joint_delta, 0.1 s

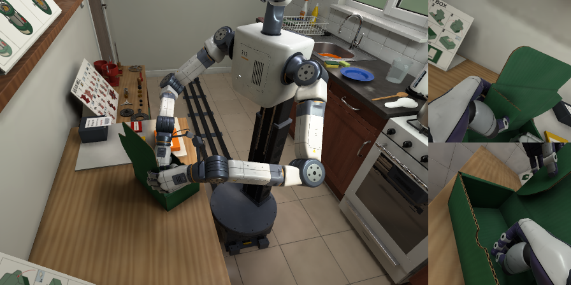R joints 43 28 -65 92 41 -48 12, 555 -13 865, 7 8 -99, 69 72 10, 0, tips 12 43 120, 22 44 123, 3 48 123, -12 51 122, -28 53 109. L joints 32 32 -34 94 67 -38 48, 629 74 1026, 5 -88 -47, -100 -5 0, 24, tips 15 -27 123, 21 -66 125, 4 -66 125, -13 -65 121, -28 -66 109. Torso joints 781. Base. Camera 886 635 1654, -52 -57 -64, -77 64 5

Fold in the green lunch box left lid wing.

R499498497491502503496501t501491503i500506503m500503503l500500500 L503498499494502500498488t501491499i500507498m500503500r500501500l500502500 B500500500
